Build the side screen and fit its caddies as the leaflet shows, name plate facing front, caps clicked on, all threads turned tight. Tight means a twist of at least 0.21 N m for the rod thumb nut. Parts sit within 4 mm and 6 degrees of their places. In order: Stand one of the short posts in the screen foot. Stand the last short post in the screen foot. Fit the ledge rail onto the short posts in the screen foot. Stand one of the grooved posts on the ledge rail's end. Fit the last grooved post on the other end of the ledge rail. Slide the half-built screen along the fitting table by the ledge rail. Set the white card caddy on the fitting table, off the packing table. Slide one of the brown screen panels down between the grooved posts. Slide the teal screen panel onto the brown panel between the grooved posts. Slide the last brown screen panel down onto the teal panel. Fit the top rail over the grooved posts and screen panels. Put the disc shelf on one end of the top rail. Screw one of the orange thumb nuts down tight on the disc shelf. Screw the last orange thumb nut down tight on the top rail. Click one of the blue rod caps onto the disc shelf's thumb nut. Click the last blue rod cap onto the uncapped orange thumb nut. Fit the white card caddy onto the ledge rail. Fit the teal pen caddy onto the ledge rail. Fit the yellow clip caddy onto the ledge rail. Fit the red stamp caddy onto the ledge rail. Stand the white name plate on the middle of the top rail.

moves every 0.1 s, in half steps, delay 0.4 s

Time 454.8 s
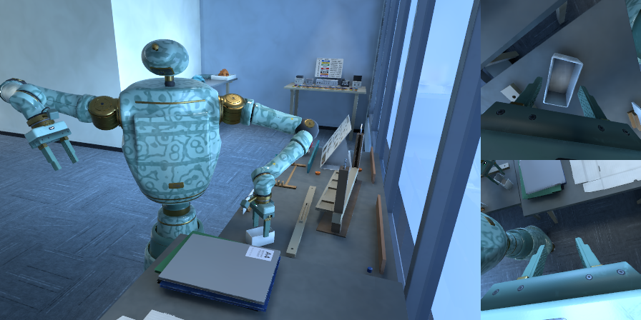C520 R372590481545588484467500406056e301545545 L525667519499600498457501590070e571580565

hold
hold
hold
hold
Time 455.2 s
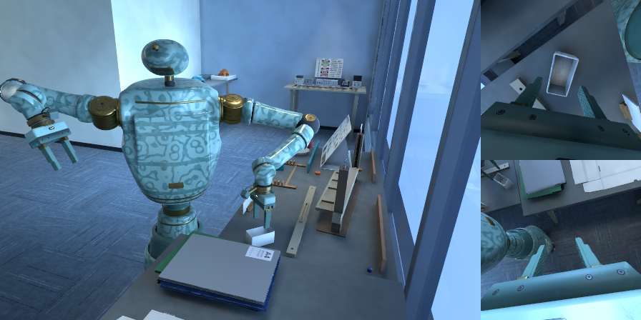C520 R372590481545588484467500406056e301545545 L525661519499600498457501590070e571577567

hold
B498503500
B495510500
B491517500
B487523500
B484529500
B481535499
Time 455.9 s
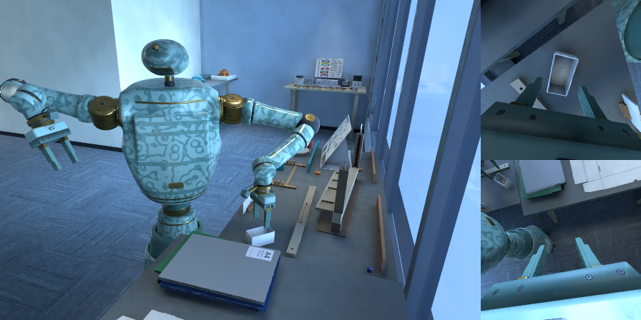C520 R372590481546588485467500406056e303545546 L525661519499600499457501590070e573577568

B479539499
B478541499
B477543500
B476543500
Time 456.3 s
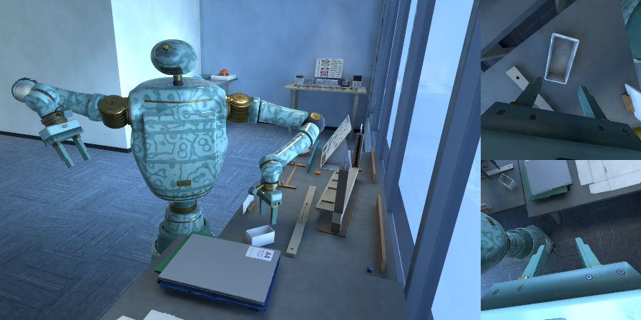C520 R381590489546588485467500406056e313545556 L534660527499600499457501590070e583577577

B477542500
B478540499
B480537499
B482533500
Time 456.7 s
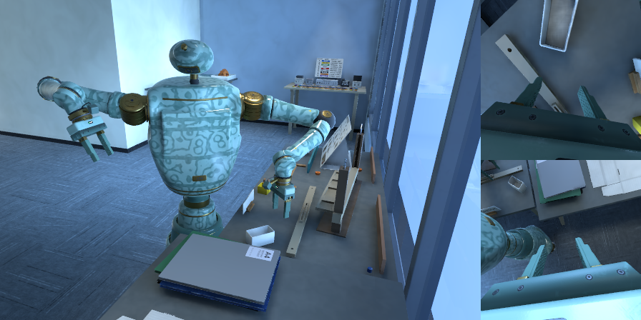C520 R396590503545588484467500406056e328545569 L549661541499600499457501590070e598577591

B485527500
B489521500
B493514500
B496506500
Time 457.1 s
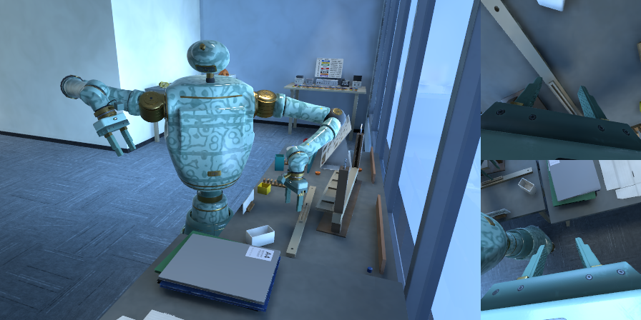C520 R410590516545588484467500406056e341545582 L563661553499600499457501590070e611577603

hold
hold
hold
hold
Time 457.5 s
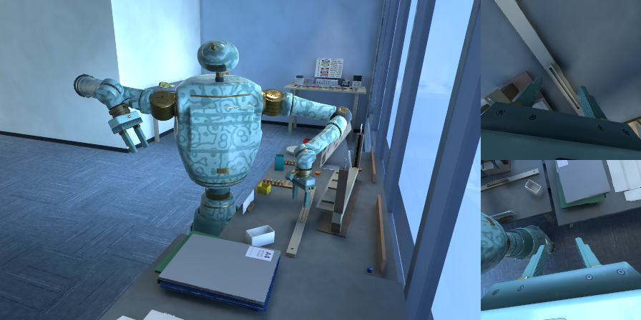C520 R417590522545588484467500406056e346545586 L570661559499600499457501590070e616577607

hold
hold
L500488500500500500493
L504472499500498500485
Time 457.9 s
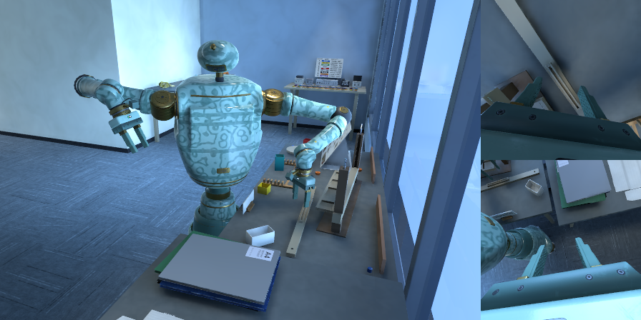C520 R416590522545588484467500406056e346545587 L569661559499600499457501590070e616577607

L509448499
L510426497500498500493
L514406495500496503500
L515394494500494503493
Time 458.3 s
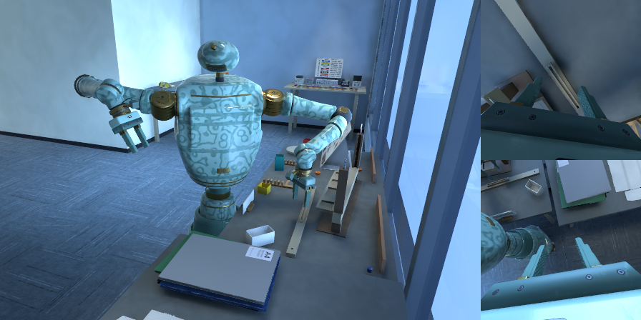C520 R416590522545588484467500406056e346545587 L569660559499600499457501590070e616577608

L518386494
L518384494500496500497
L520388493501494502500
L524394492501492502500
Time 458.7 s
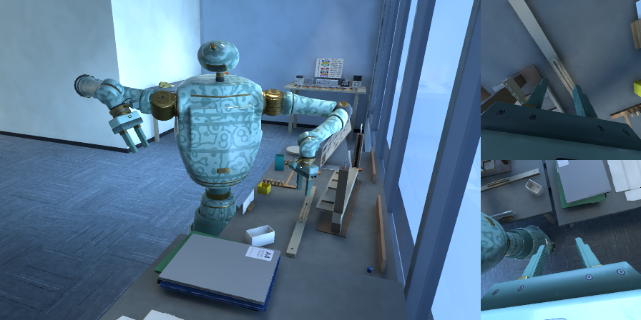C520 R417590522545588484467500406056e346545586 L572642558498600498455501589041e618570615

L539412489500488503500
L558432485498484504500
L580458481495478506500
L597480476493472508500
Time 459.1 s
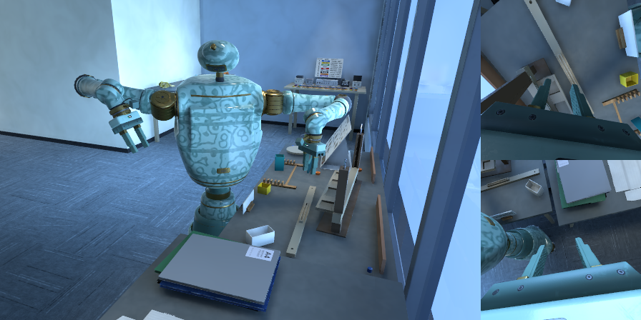C520 R416590522545588484467500406056e346545586 L576618557497600497452501588038e618564619

L607494474492470506500
L612498473492468506500
L613500472492468506500
L616500472492468506500
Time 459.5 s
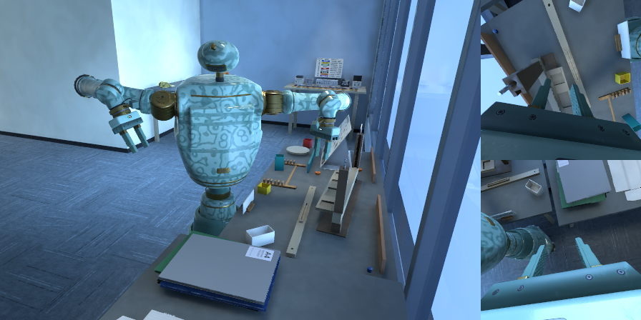C520 R416590522545588484467500406056e346545586 L589606554494600494440501580038e618563625

L616502472490468507500
L612504473489468505500
L604512473491470504500
L592526477492474503500
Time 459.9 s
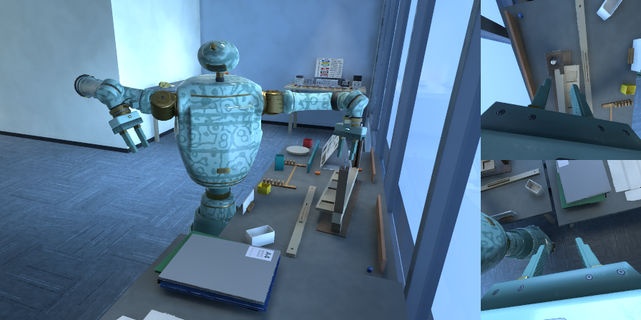C520 R417590522545588484467500406056e346545587 L610605549490599487426501567038e618563627

L573548481494480502500
L555572487496484501500e503504480
L537594493497488500500
L524602495496492498500
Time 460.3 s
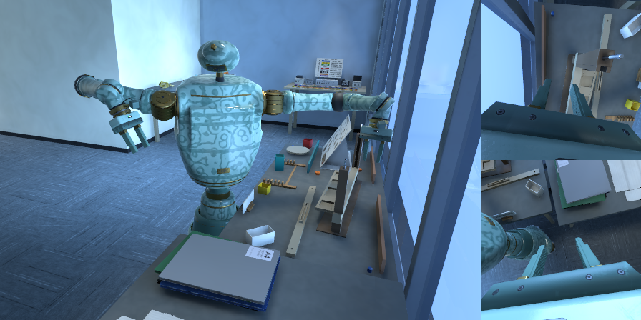C520 R417590522545588484467500406056e346545587 L636607542488597478411500546038e618564621

L516600498497496500500
L513586498497496500500
L509562499
L506538501
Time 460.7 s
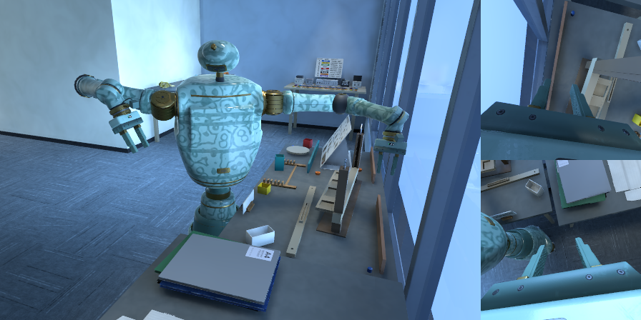C520 R417590522545588484467500406056e346545587 L646623540489596474407499537038e618566617

L500518500
hold
L500500500
hold
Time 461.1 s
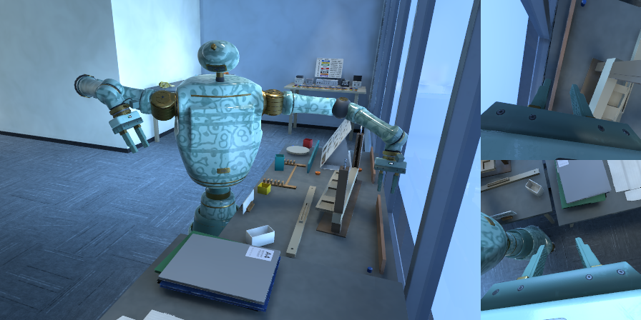C520 R417590522545588484467500406056e346545586 L649639539489596472406500535038e618569614

L500502500
L499514498
L498530494
L497554490
L495574486497500500500
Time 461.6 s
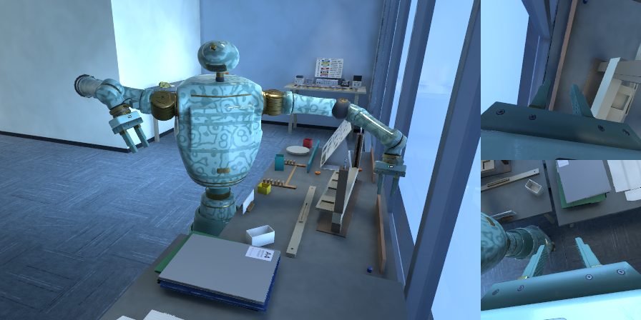C520 R417590522545588484467500406056e346545586 L649640539490596472406500535038e618570614

L494584485
L495584484497500500500
L495576486
L497568490
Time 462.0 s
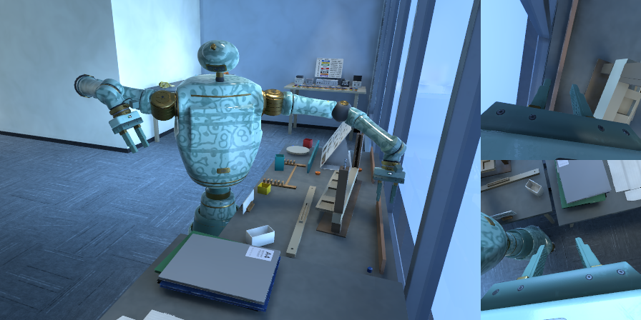C520 R417590522545588484467500406056e346545586 L649651537490595472406500535038e617574609

L497556492e485530466
L498546494
L499532496
L498522497
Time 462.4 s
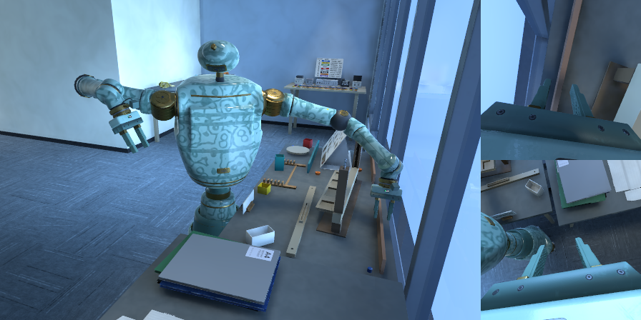C520 R417590522545588484467500406056e346545586 L648667534490595471406500535038e614583601

L499510498
hold
L501500502
L501500502500500500462
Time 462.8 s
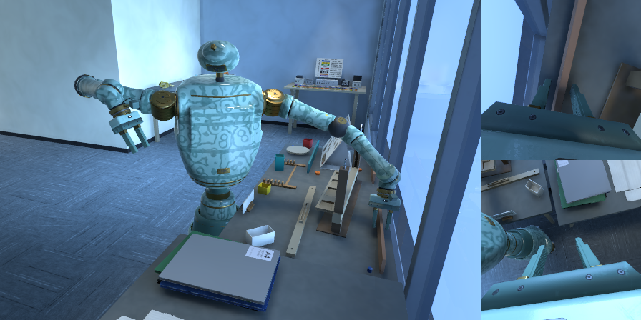C520 R417590522545588484467500406056e346545586 L648675533490595471406501535038e611587596

hold
hold
hold
hold
hold
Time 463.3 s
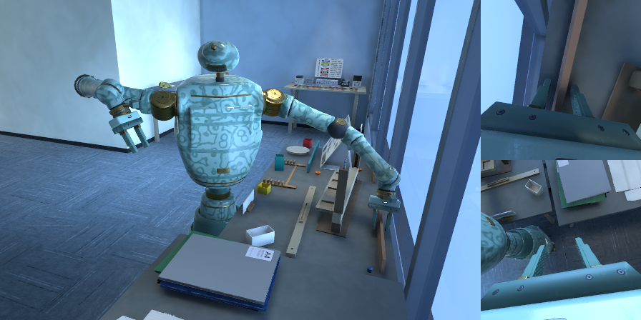C520 R417590522545588484467500406056e346545587 L648676532490595471406501535012e611588595

L500490500
L500480500
L500464500
L500448500499500498500
L503428500498500497500
L502412499496500495500
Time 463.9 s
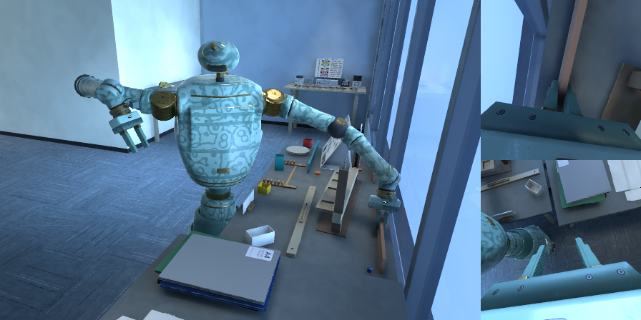C520 R417590522545588484467500406056e346545586 L648674532490595471406501535012e612587596

L502398499496500491500
L503392498495500489500
L503388498493500488500
L503384498495500486500
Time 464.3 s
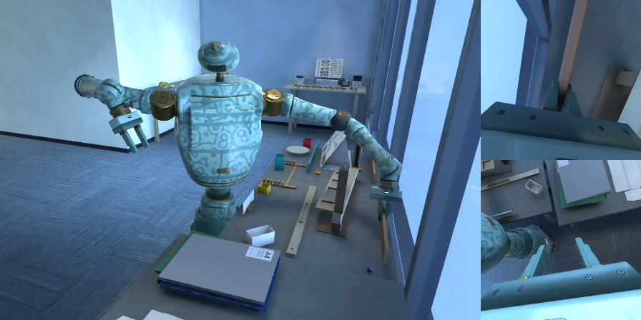C520 R417590522545588484467500406056e346545586 L648660532493595470406504534012e616578604

L505382496494500485500
L505384496494500485500
L505384496494500485500
L505384496494500485500
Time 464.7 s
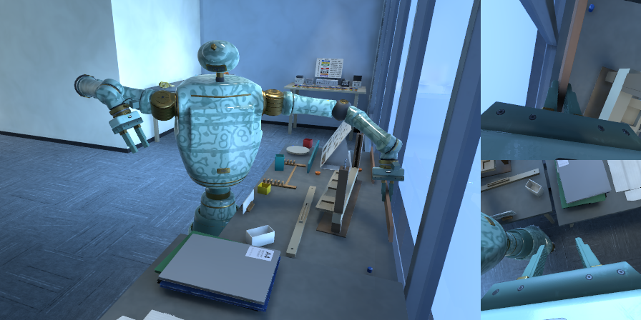C520 R417590522545588484467500406056e346545586 L648637532502594467407514534012e618569615

L504384495492502486500
L503384498493502488500
L501390504495500486500
L499400513495500486500
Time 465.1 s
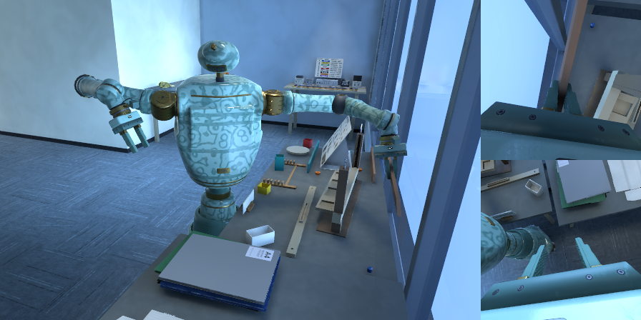C520 R417590522545588484467500406056e346545586 L649616532512592463409525533012e618566620

L494420532496502491500
L489442555498504494500
L485466581
Re500498500 L479484600500504500500e484518586
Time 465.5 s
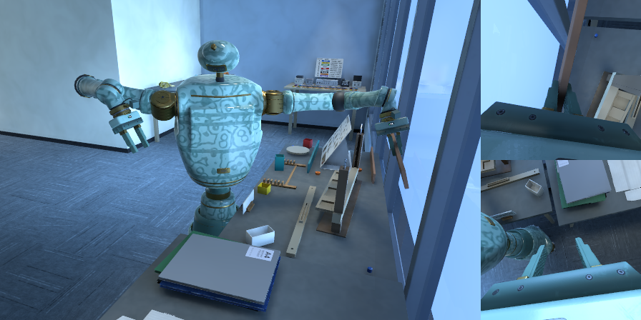C520 R417590522545588484467500406056e346545586 L650592533521589460412535532012e618563622

L476494609501504502500
L477500611501504502500
L478500613503504500500
L475498612502504503500e460532584
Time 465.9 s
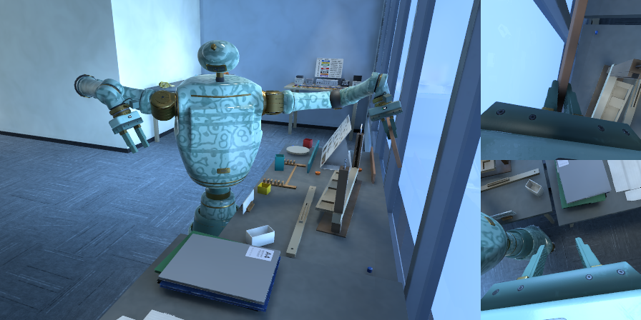C520 R417590522545588484467500406056e346545586 L646582549525587458415540533012e616563636

L475498612502504503500
L477500611502504503500
L478508603504504505500
L479516587506504508500e455516553
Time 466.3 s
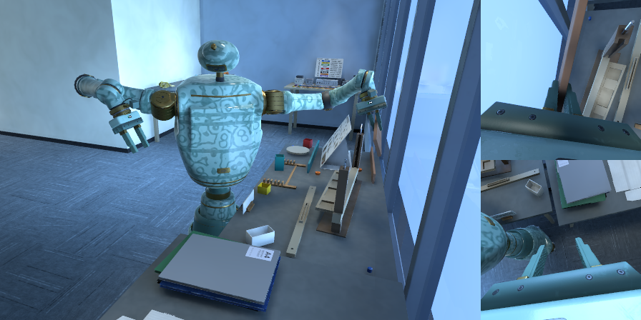C520 R417590522545588484467500406056e346545586 L642582570524587457416540536012e611568651

L483530565509502516500e469510532
L486542545512502523500
L489554525514502529500
L489560513515500531500
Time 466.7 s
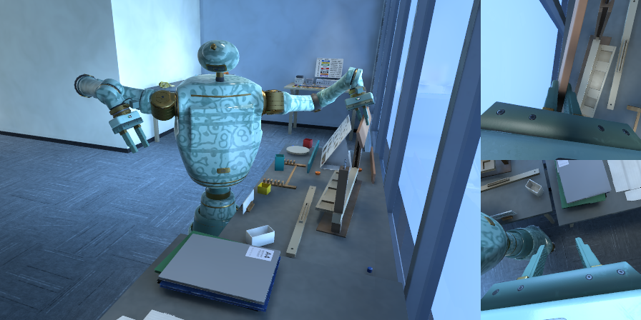C520 R416590522545588484467500406056e346545587 L637583594520589458416537539012e597574670

L492556506514498529500
L494546505513500525500e513490488
L495532504510500517500e514498485
L497518502505500511500e507500492
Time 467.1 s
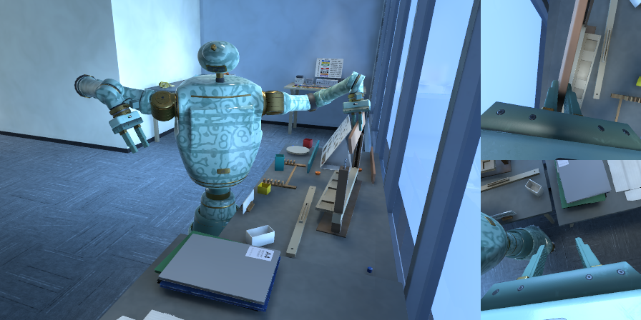C520 R417590522545588484467500406056e346545587 L634595600501594467411516542012e596572672

L498508501e502498499
hold
hold
hold
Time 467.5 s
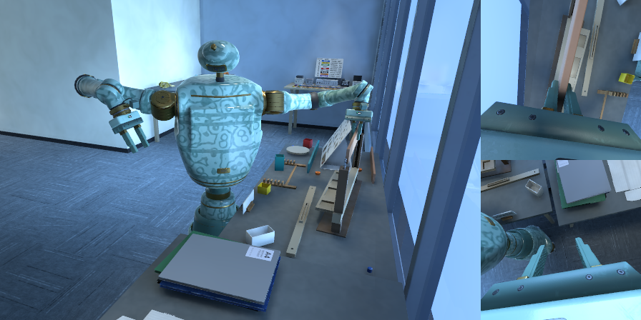C520 R417590522545588484467500406056e346545587 L633602601489596473409501542012e598571670

L500498497498500501500
L499500496494502502500
L499502496
L498502497496500501500
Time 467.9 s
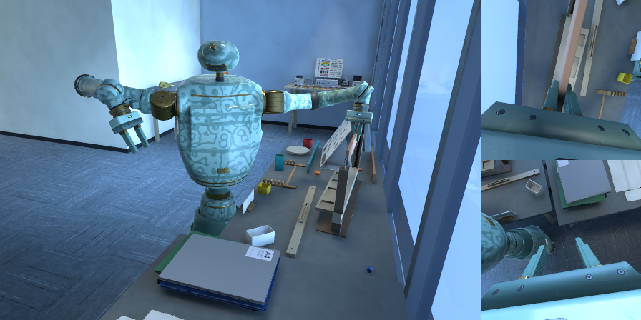C520 R417590522545588484467500406056e346545586 L633603601488596474410500543012e598571670

L499500498
hold
hold
L500502500
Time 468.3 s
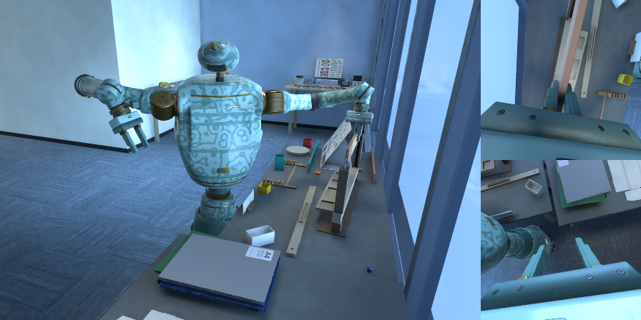C520 R417590522545588484467500406056e346545587 L633603600486595470410501543012e598572670

L500504500
L501506502
L500508503
L501506504
L501504504
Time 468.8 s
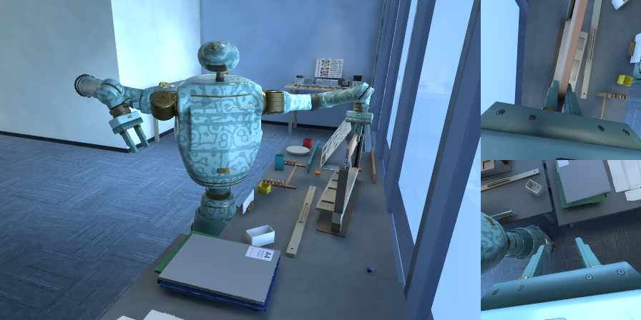C520 R417590522545588484467500406056e346545587 L633604599486594470410501543012e598573670

L501506504
L500510503
L500510503
L500510503
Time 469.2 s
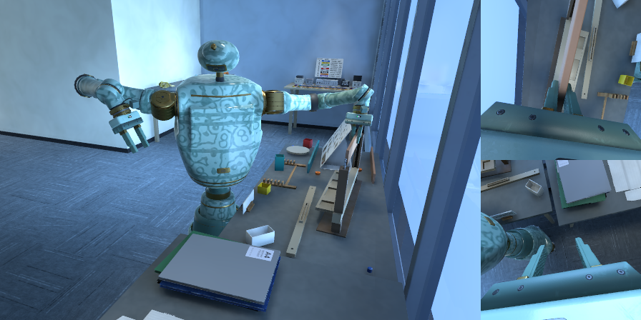C520 R417590522545588484467500406056e346545587 L633605600486594470410501543012e597573670

hold
hold
L500498500
hold
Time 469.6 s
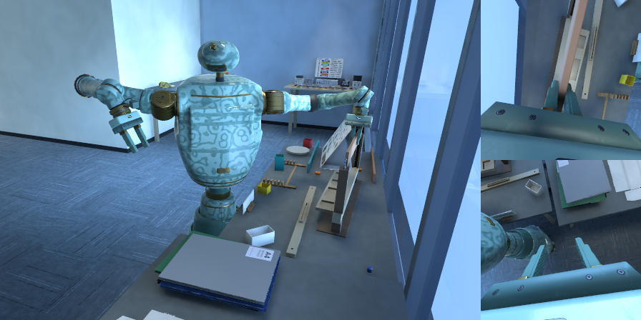C520 R417590522545588484467500406056e346545587 L633608600486594470410501543012e597574671

L500500500
L500508500
L500520500e500514500
Re500502500 L500538500502500499500e496526498
L499556498503500498500e493528500
L499570498e493532498
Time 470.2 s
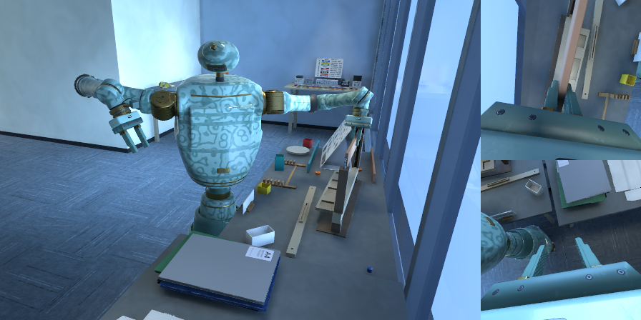C520 R417590522545588484467500406056e346545586 L633608600486594470410501543012e596575671

L498576501502500499500e490534500
L498578501e489538498
L500578500e489540495
L500578500e490540493
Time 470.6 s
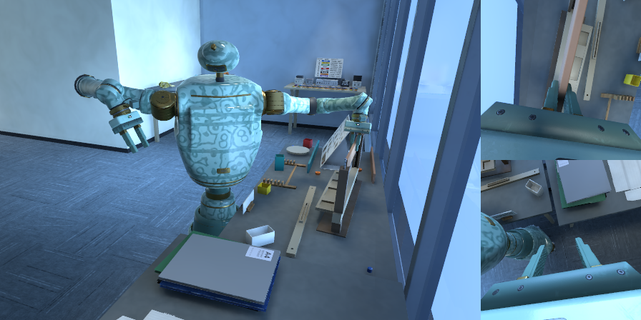C520 R417590522545588484467500406056e346545586 L633618600487595472410501543012e595581670

L498576501e488538494
L498568501e488534494
L500556503e490532493
L501540502
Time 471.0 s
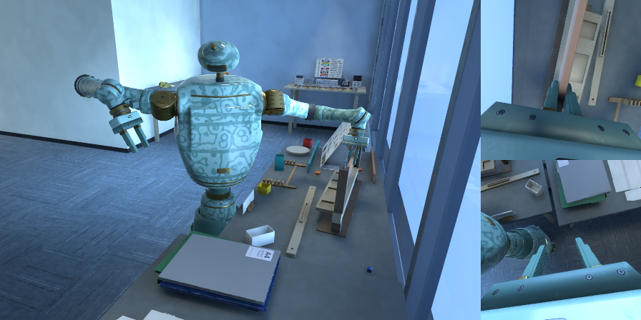C520 R417590522545588484467500406056e346545586 L633633599487595472410501544012e594587670

L498526501
L498514501
L500506500
hold
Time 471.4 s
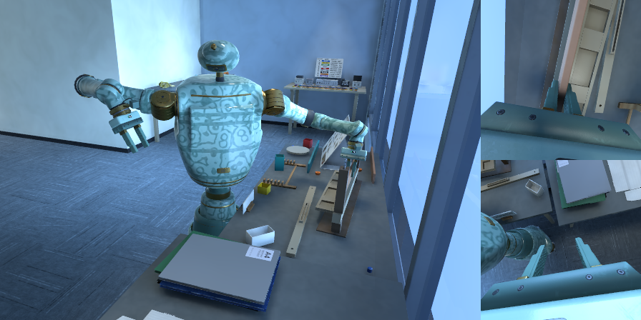C520 R417590522545588484467500406056e346545587 L633648599487595472410501543012e591594668

L500500500
hold
hold
L500502500501500502516
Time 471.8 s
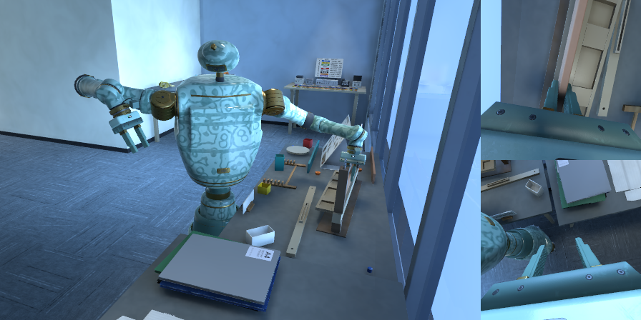C520 R417590522545588484467500406056e346545586 L633652599488595472410501543012e591596668

hold
L500500500500500500500
hold
hold
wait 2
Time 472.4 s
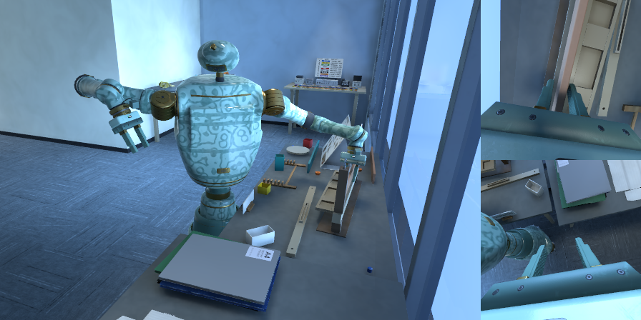C520 R417590522545588484467500406056e346545586 L633652599487595472410500543028e591596668

L500494503
L501484504
L502472506
L504460505e504486505
L505448506
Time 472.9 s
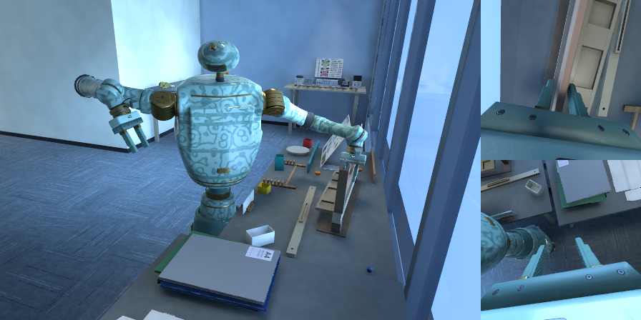C520 R417590522545588484467500406056e346545586 L633652599487595472410501543028e591596668

L504440509
L504444509
L505454506e507480502
L504466505
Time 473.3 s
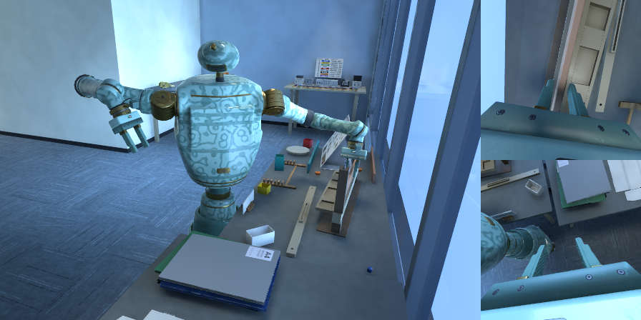C520 R417590522545588484467500406056e346545586 L634646600487595472410501543028e591594669

L502478503
hold
hold
hold
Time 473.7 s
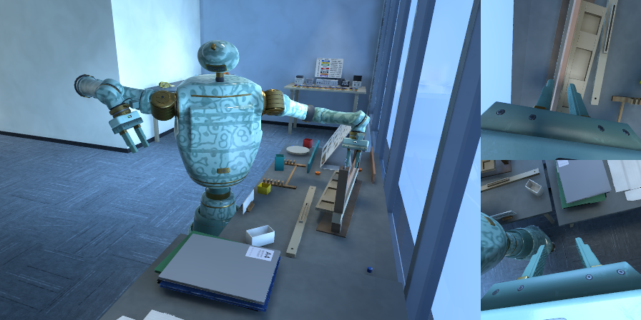C520 R417590522545588484467500406056e346545586 L635634602487595472410501543028e593587671

hold
B499500501
B492501509
B480502523
B466503540
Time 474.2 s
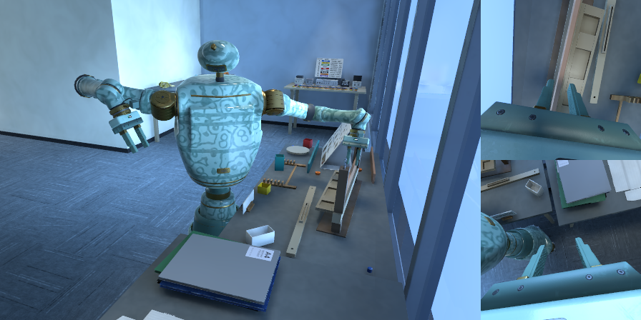C520 R417590522545588484467500406056e346545586 L635633603487595472410501543028e593587671

L499498508 B454503554
B445503563
B440503569
B439503570
